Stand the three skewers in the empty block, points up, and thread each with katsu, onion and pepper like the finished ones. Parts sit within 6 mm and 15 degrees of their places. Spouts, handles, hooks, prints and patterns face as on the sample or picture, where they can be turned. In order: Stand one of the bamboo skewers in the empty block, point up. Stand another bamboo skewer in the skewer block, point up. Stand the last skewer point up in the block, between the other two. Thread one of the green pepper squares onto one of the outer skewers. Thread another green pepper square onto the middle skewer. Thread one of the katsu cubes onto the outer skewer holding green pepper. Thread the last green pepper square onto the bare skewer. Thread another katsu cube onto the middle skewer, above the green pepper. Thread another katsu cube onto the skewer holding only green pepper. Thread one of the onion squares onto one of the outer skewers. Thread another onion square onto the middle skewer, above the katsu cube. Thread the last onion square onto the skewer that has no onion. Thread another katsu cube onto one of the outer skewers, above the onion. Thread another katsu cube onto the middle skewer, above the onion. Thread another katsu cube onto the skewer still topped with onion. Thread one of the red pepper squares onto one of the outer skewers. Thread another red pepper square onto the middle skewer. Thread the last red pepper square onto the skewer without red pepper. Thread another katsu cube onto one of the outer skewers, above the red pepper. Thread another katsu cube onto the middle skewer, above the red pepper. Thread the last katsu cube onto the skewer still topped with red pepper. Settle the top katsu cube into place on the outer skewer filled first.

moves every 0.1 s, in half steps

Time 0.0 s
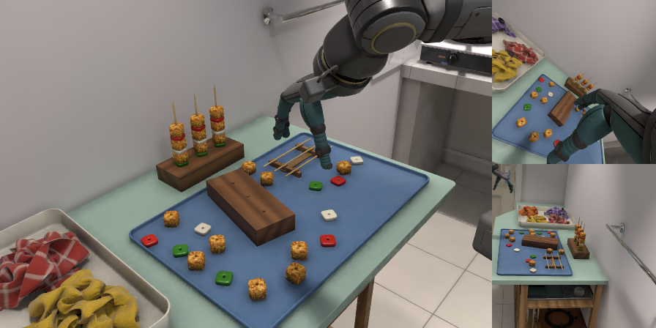C531 R516571378500600500449500586081t513490603i518589604m503590605e609532371

R500498503
B500504500
B499516500
B498531500
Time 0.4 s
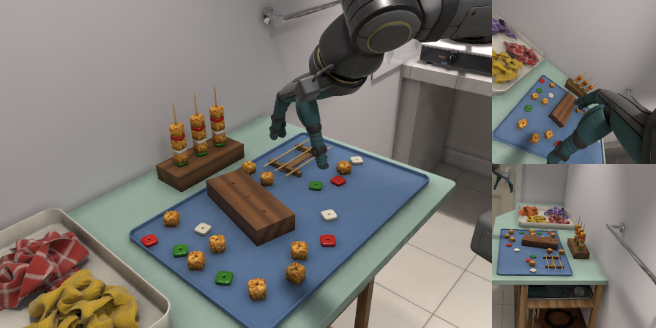C531 R513570376500600500449500586081t513490603i518589604m503590605e606533369

B497545500
B496555500
B496560500
B496560500
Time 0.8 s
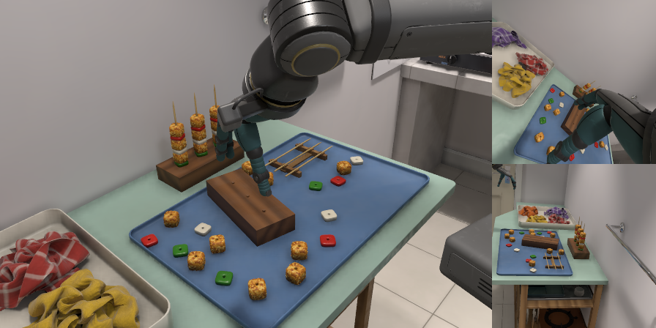C531 R493571363500600500449500586081t513490603i518589604m503590605e589533357

B496556500
R505498504 B497547500
B498534500
B499518500
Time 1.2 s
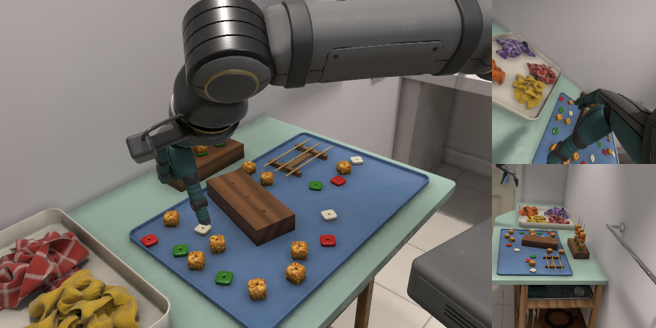C531 R479571352500600500449500586081t513490603i518589604m503590605e573532346

hold
hold
hold
hold
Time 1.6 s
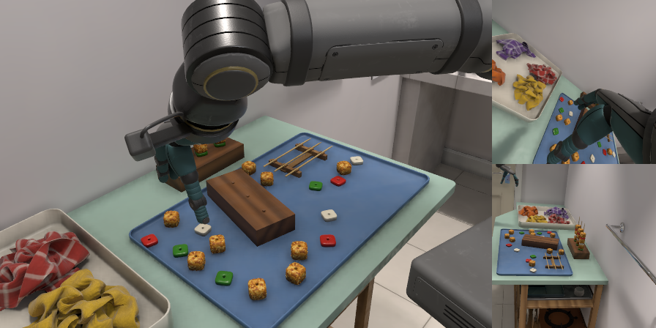C531 R479571353500600500449500586081t513490603i518589604m503590605e572532345

hold
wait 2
R500502503
R500512503e500514500
R500528503e500530500
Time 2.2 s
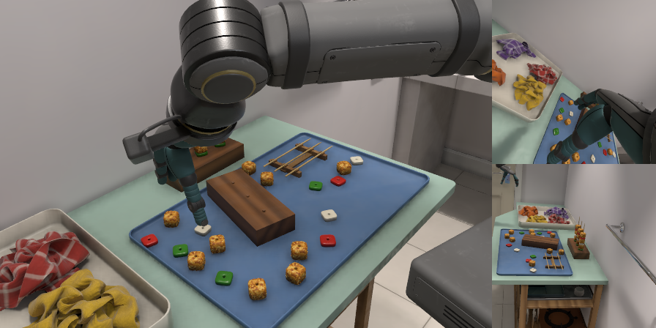C531 R479572352500600500449500586081t513490603i518589604m503590605e572533345

R502544501e500544500
R502556501e501548498
R503556503e501548498
R502552504e500550500
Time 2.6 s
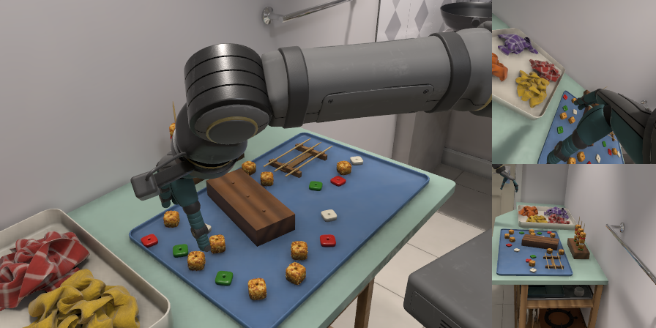C531 R479581352500600500449500586081t513490603i518589604m503590605e572541345

R502548504e500552500
R500548503e498552499
R500548503e498550499
R500546503e498548499
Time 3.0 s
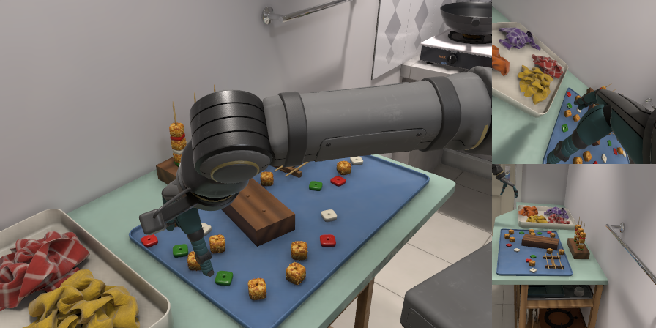C531 R479590352500600500449500586081t513490603i518589604m503590605e572550345

R502546501e499548502
R502546501e499550502
R502548501e500550500
R502546504e500550500
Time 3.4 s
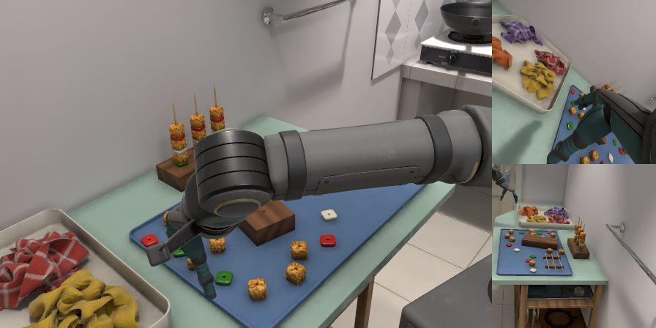C531 R479599352500600500449500586081t513490603i518589604m503590605e572559345

R502542504e499550502
R500532503e497548503
R500518503e497532500
hold
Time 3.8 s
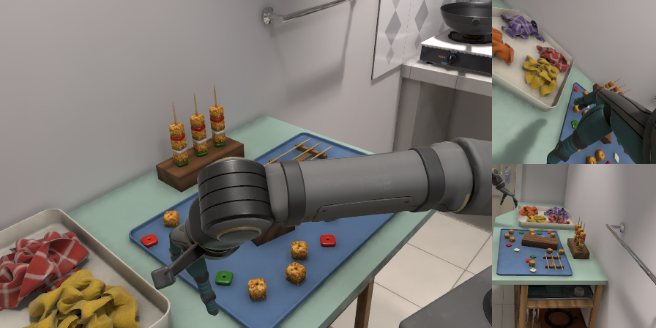C531 R479606353500600500449500586081t513490603i518589604m503590605e572567345

R502500501
hold
hold
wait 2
Ri499500500m500492500
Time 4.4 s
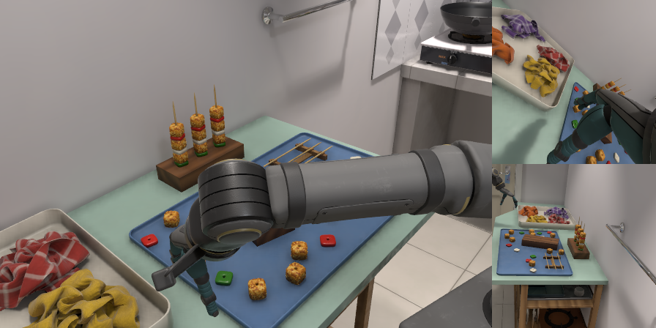C531 R479606352500600500449500586081t513490603i518589604m503589605e572567345

Ri497500500m500471494
Ri496500500m501453476
Ri496500500m502458464
Rm502476467
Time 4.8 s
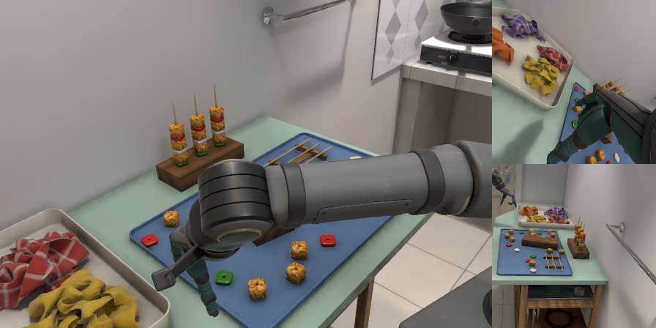C531 R479606352500600500449500586062t513490603i514589604m505540577e572567345

hold
hold
Rm500500495
R502500507t500503501i500496501
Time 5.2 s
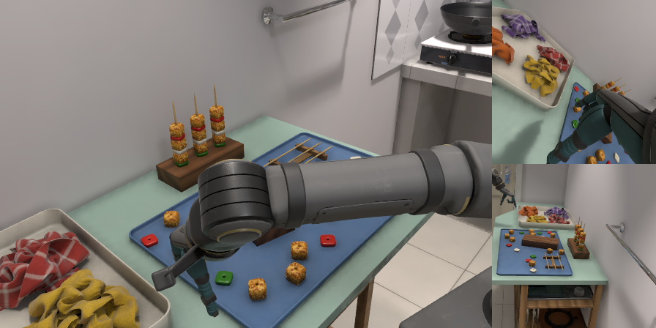C531 R479606352500600500449500586060t513490603i513587604m505536564e572567345

R503500524498498499500t500508501i500491498
R508500546497496497500t500511497i500488492
R513502574493494496500t500511492i500490489
R519504595493494496500t500511488i500491488
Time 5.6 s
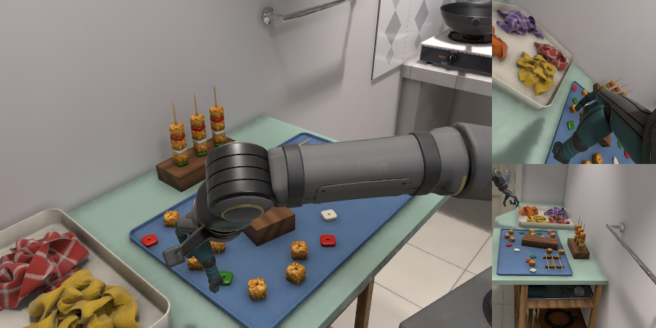C531 R481606361502600498446503584039t513503600i513572597m505537562e574564348

R520506612491492495500t500510489i500490493
R523508620491490495500t501512493i501490496
R526508623491490495500t501511497i501491499
R531510621493490499500t501509499i501495500
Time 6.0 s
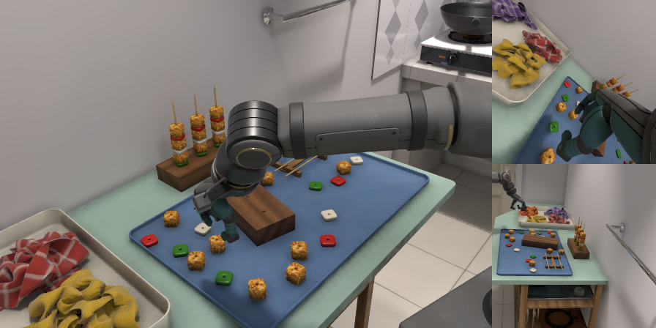C531 R485608382505600492442509581020t514516591i514560591m505537562e578558357

R532510620493492499500t501510499i501495500
R535510619494492500500i501495500
R536510621494492500500t499497499i500497499m500500499
R540510619496492502500t499494500i500499500m501500500
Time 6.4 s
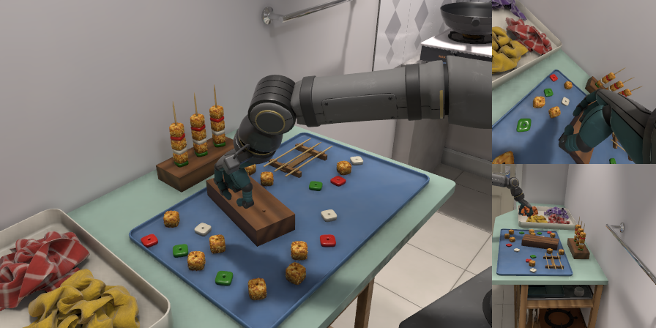C531 R492610404505599489437512577013t514521590i515556591m505537562e582554366

R542510617496492505500t500499500i500499500m500500501
R543510616498494506500m500500501
R546510616499494507500t501504500
R549510615499494507500t500502499i500497499m500500499
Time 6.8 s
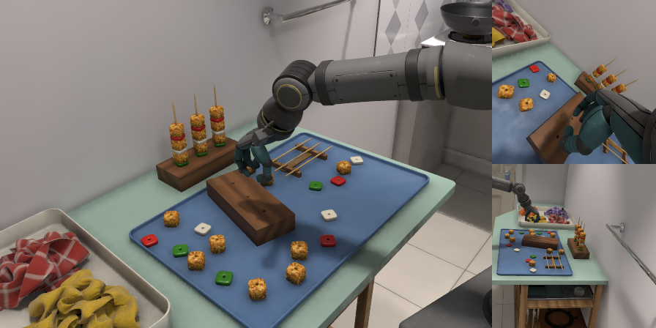C531 R500612424503599487434511574012t514522590i515555591m505537563e585552373

R551512612501494508500t501508497i502491496m500500498
R554514612501494508500t500502500i500500501m500500499
R554516609502494510500t500499501i499503501m500500501
R555520611502496510500t500498502m500500501
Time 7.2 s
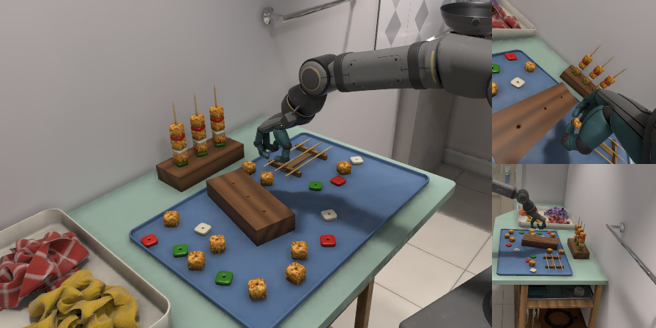C531 R510615445497599488430507571009t515524590i515554591m505537562e587552379

R557522609504496511500t500499501
R558526608507496511500
R558530605508496512500e493512542
R557534602508498512500
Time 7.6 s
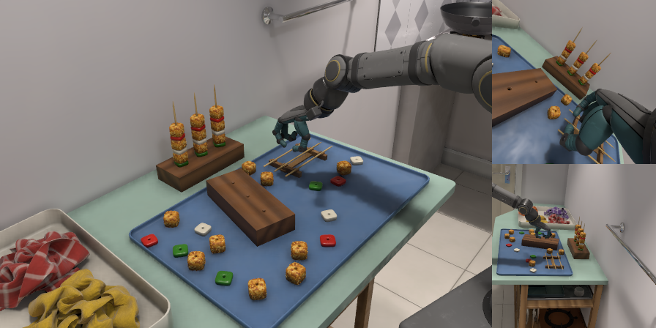C531 R519619462491599490429501570009t515524591i514555591m505537562e587554387

R559540600511498512500
R559546598511498512500
R554550588511500512500
R546548576511500512500
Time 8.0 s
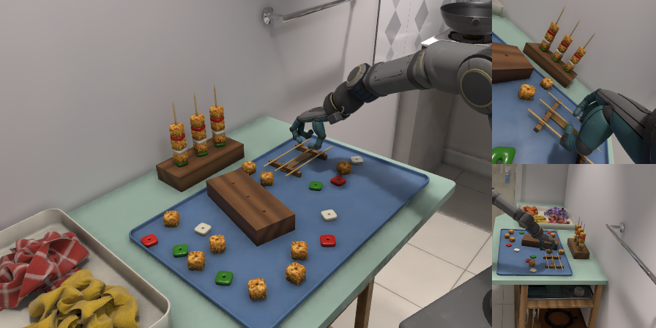C531 R530628481483599497429490569009t515524591i514555591m505537562e586557397

R534540556509500508500
R524528536508500507500
R513516519
hold
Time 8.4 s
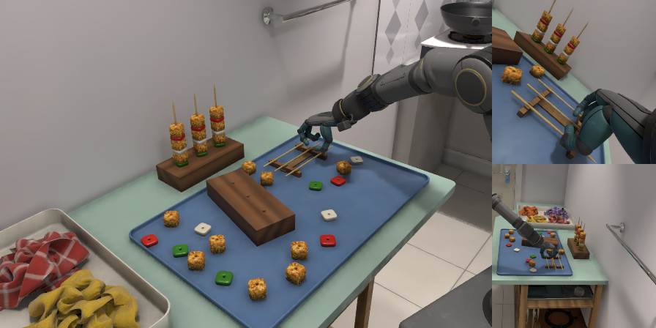C531 R534633487480598501429484569009t515524591i514555591m505537562e588560404

hold
R500498500
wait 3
R501508498
R502520494
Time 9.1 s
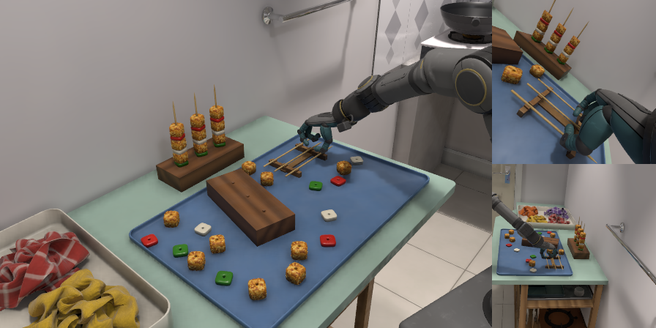C531 R534634487479598501429484569009t515524591i514555591m505537562e588560404

R502530491
R501532493
R501526496500498500500
R501520498
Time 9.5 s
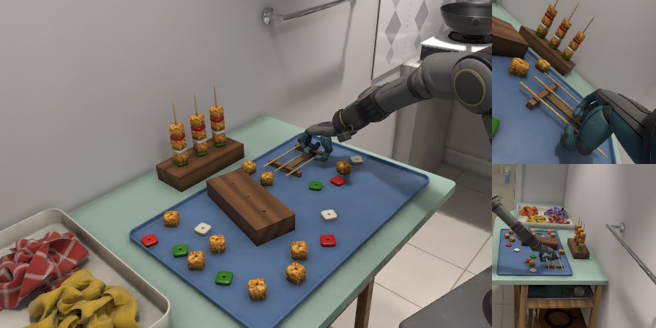C531 R534639486479598501429484568009t515524591i514555591m505537562e588561405

R502512501
R502504501
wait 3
Rt500503500i500498500
Rt500505500i501495500
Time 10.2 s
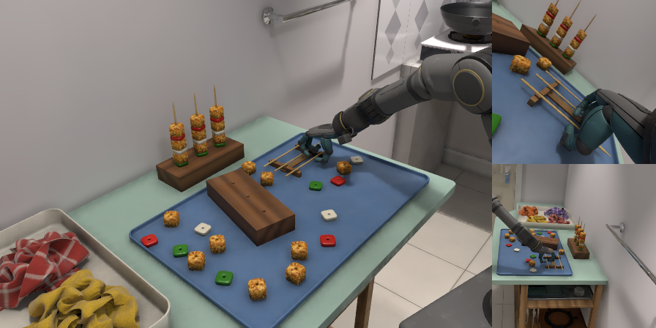C531 R534640486479598501429484568009t515524591i515555591m505537562e588561406

hold
Ri501495500
Ri500495500
Ri500495500
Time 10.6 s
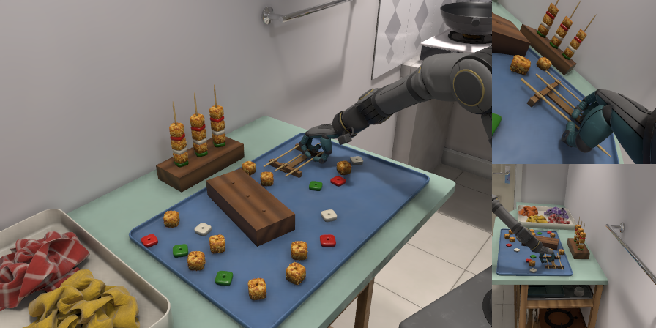C531 R534640486479598501429484568001t515529591i515549592m505537562e588561406

Rt500502500i500495500
Rt500503500i501495500
Rt500504500
Rt500504500
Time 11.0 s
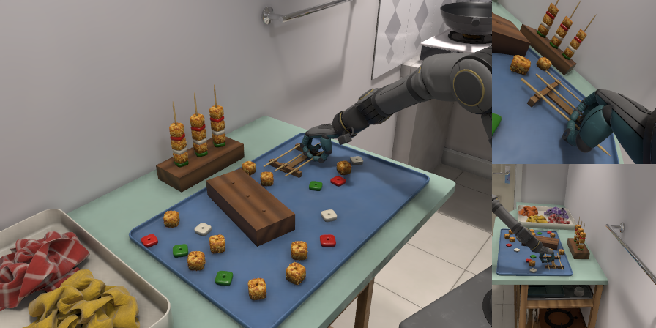C531 R534640486479598501429484568000t515531591i516544592m505537562e588561406

Rt500501499i500499499
Rt500502498i500497498m500500498
Rm500500497
R500498500t501503498i501496498
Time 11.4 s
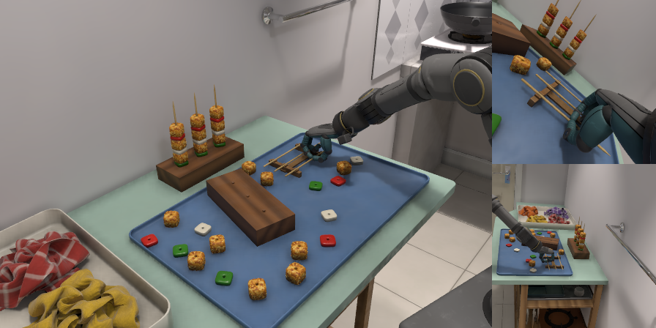C531 R534640486479598501429484568000t515532590i516543592m505537561e588561406

R500494500m500500497
R500488500
R502482501t500503499m500500497
R502478501
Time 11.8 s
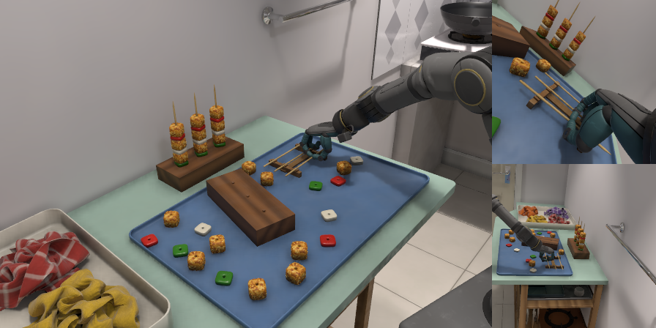C531 R534639486479598501429484568000t515531590i517543592m505537558e588560405

R502480501
R500484500
R500490500
hold
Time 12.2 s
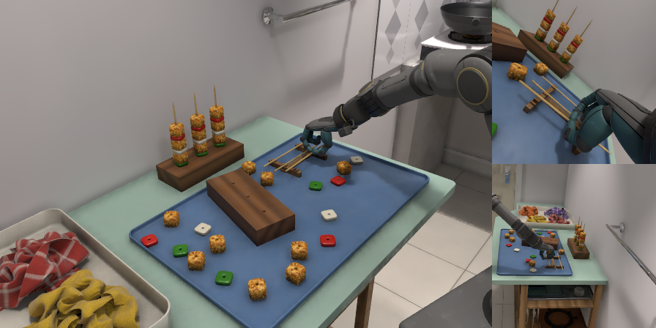C531 R534636486479598501429484568000t515532590i517543592m505537556e588560404

hold
hold
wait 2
R491488492502500491500
R477474480506498481500
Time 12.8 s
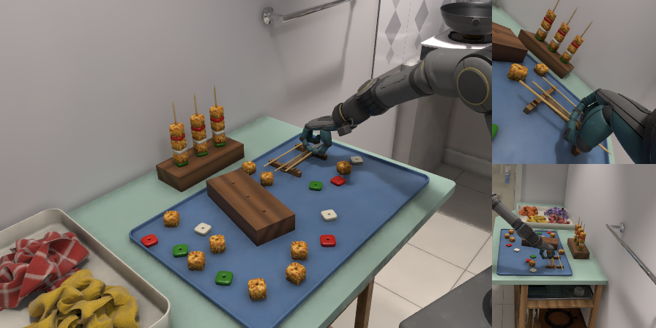C531 R534635486481598501428485568000t515532590i517543592m505537556e588559403

R459456465512498471500
R447444452517496462500
R439434439523496454500
R436428430529498451500e445502408
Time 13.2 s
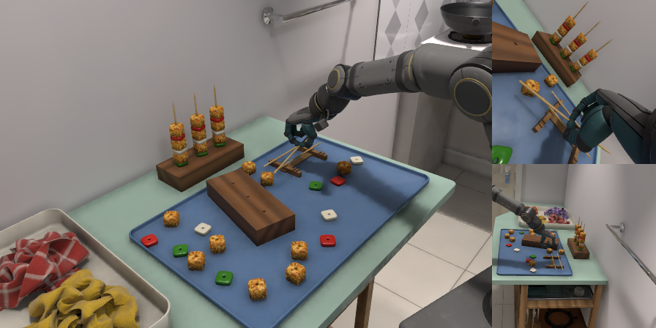C531 R525625477507599512424497565000t515532590i517543592m505537556e582557392

R440428422533500452500e446508401
R443428416535500453500e450516399
R446430412539500454500
R452436409542500457500
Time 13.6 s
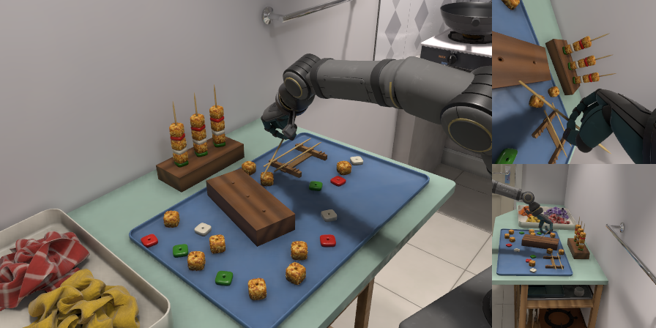C531 R515611462534588533424505565000t515532590i517543592m505537556e572559375

R456444407544500458500
R462452407544502461500
R465462409545502462500
R470470411547502464500
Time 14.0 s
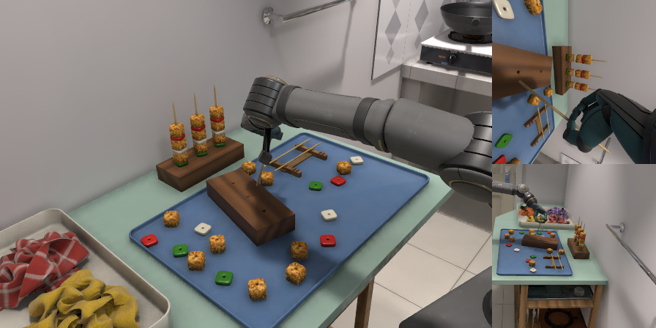C531 R508602446553564555426504567000t515532590i517543592m505537556e566566358

R477482417548502465500
R480494422547502467500
R482506432546502468500
R484514442540502471500
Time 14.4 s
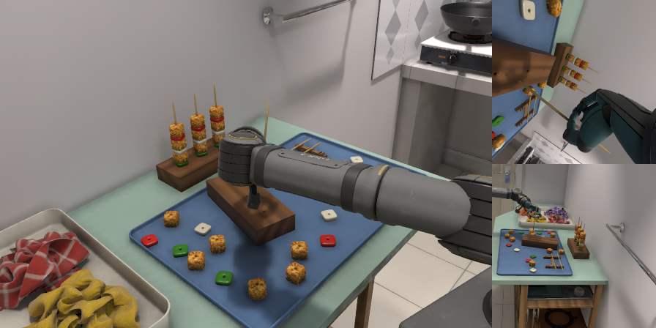C531 R504600432565533569427500568000t515532590i517543592m505537556e562578345

R490518457532502475500
R495516472523502483500
R499510486513502490500
hold
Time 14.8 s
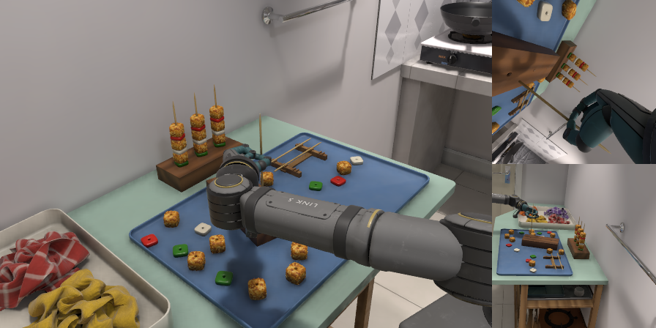C531 R503602427568517572428498569000t515532590i517543592m505537556e560587340

hold
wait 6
R502500504
hold
hold
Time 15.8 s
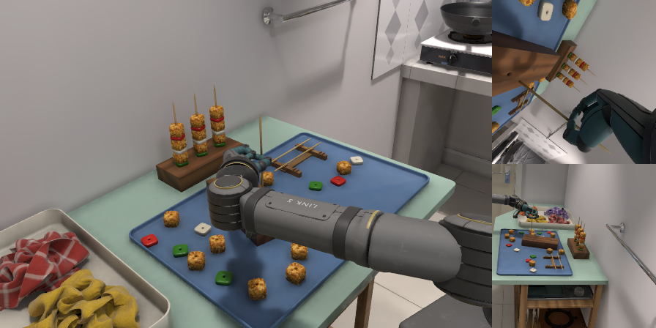C531 R503602427568517571428498569000t515532590i517543592m505537556e560587340

hold
R503504503
R503508503
R503512503
R503514503
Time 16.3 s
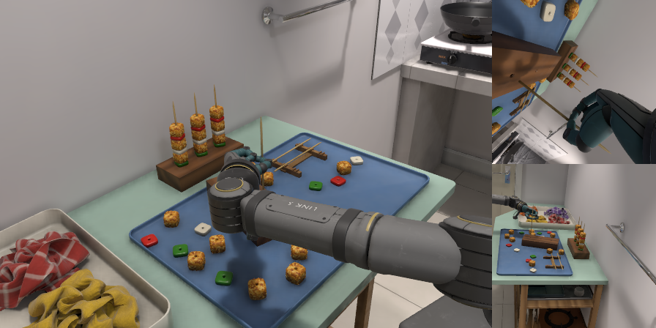C531 R504604428568517571428498569000t515532590i517543592m505537556e560587339

R503516503
R502516501
R502516501
R502518501
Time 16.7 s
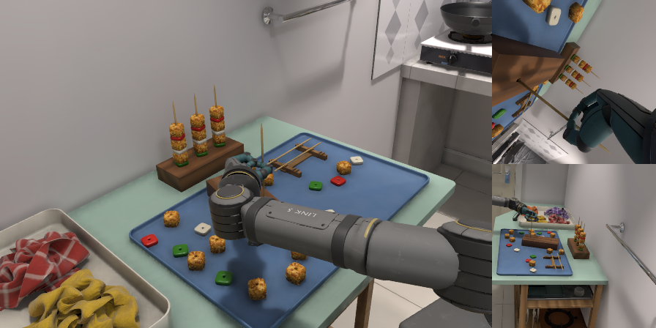C531 R504606428568516571428498569000t515532590i517543592m505537556e560588339

R502520501
R502522501
R502522501
R500522503
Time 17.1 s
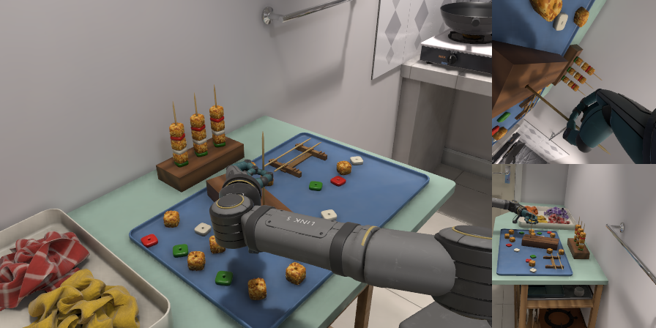C531 R504611428568516571428498569000t515531590i517543592m505537556e559590338

R500520503
R500518503
R502512501
hold
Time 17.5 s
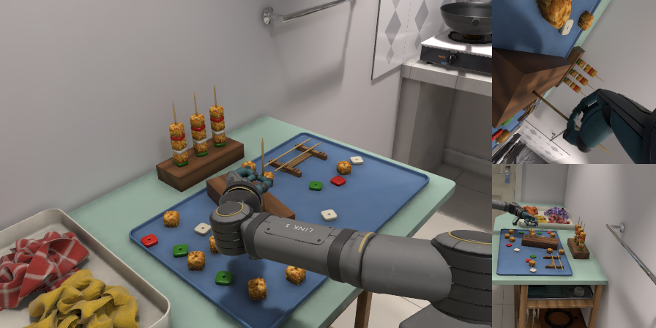C531 R504614428568516571428498569000t515531590i517543592m505537556e559592338

hold
hold
R500498503t501501500i500498499
R500496500t501500500i500499500
R491494492t500499500i500501500
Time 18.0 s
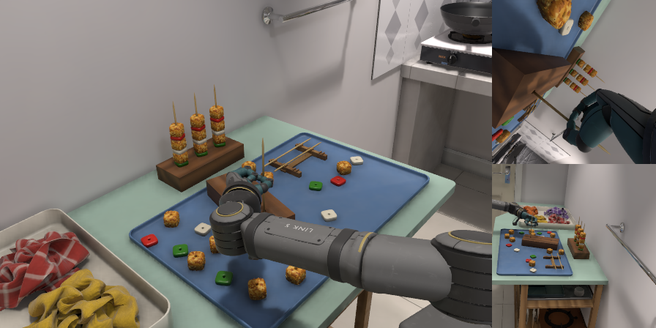C531 R504614428568517571428498569000t515531591i516543592m505537556e559592338

R482492484t500498500i500502500
R472492487496500505500t500497500i500503500
R465490501492502509500t499493500i499509500m500500503
R457486529486502517500t499493501i498510500m500500504
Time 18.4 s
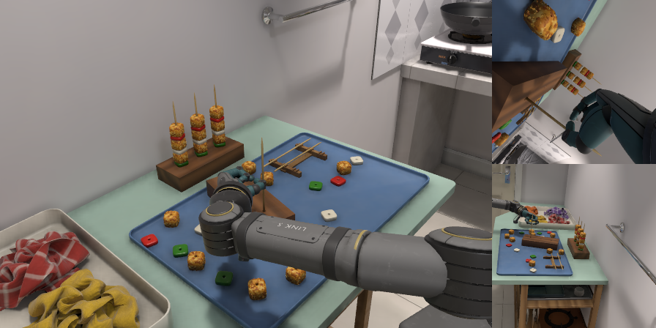C531 R500613425568518571428498569000t515529591i516545592m505537556e557592341

R451484561479502524500t499496500m500500505
R450482589471500533500
R456482610466498539500t500500499
R466482623462496544500m500500501
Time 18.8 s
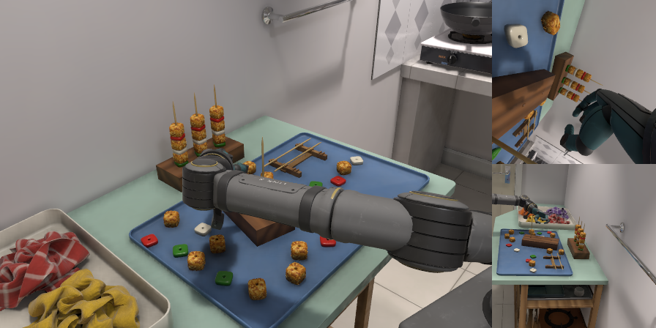C531 R491611436564539566430496571009t514524591i515555592m505536561e551589358

R479486629459494544500
R495490632457492544500
R510496633457490544500
R530504631455488543500
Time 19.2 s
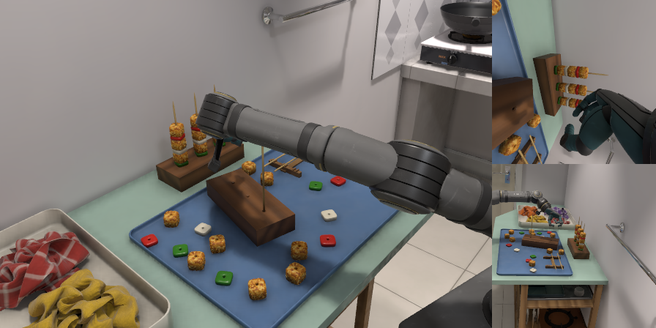C531 R488610462545573552429494570009t514524590i514555592m505536562e553582378

R547512627454488542500e543460592
R566522617455490540500
R578528606456492539500
R591538591459494536500
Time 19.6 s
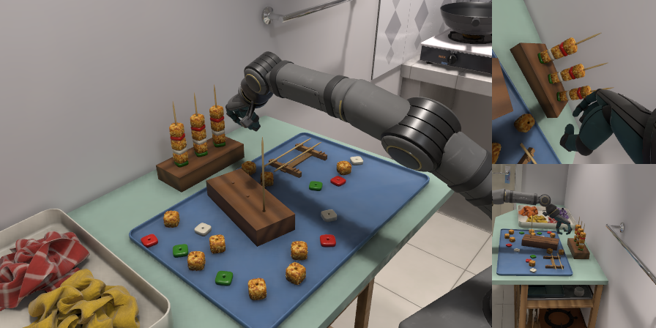C531 R497614482521593530426495567009t514524590i514555592m505536562e562575395

R600542577463494534500
R604550563467498535500
R607554550470500535500
R605558537476502534500
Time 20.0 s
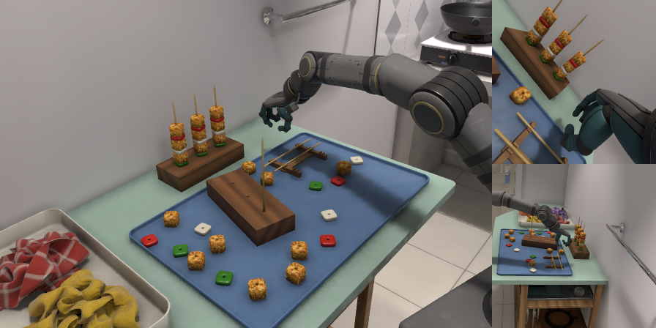C531 R513622493501599512426493567009t514524590i514555592m505536562e575569406

R596558527481502531500
R576548515489500525500
R555536510493500518500
R530518505497500510500
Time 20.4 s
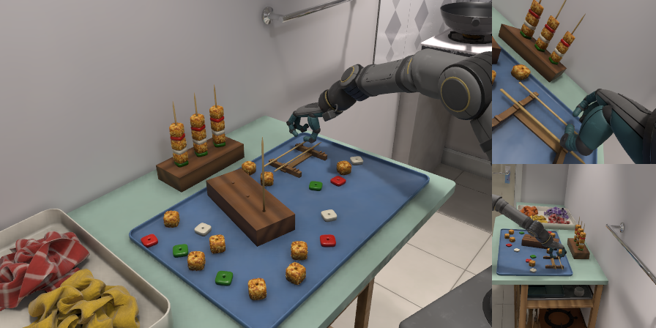C531 R529632497482598501428486568009t514524590i514555592m505536562e587566412

hold
hold
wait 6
R501500498
hold
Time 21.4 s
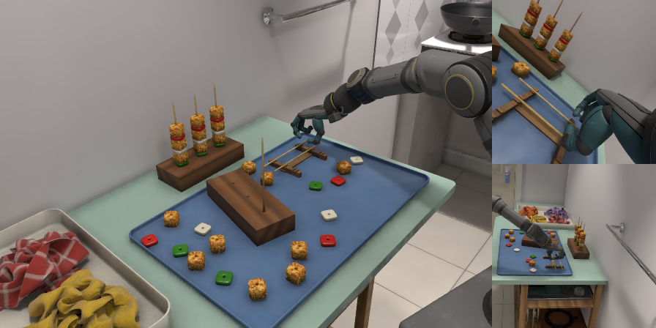C531 R531633497480598501429485569009t514524590i514555592m505536562e588566412

hold
hold
R504510498
R507520495
